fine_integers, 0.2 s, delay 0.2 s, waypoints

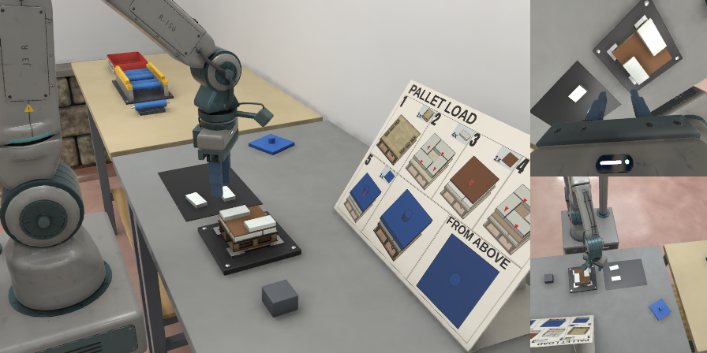R 370 46 95, 0 0 -100, -59 -81 0, 44. Base. Camera 88 -769 552, 37 81 -46, 91 -42 0
36985,4621,9504,29882,-9665,-15,4381,0,0,0

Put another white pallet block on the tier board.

36037,10017,8853,28072,-14130,-98,4381,-2,-2,-11
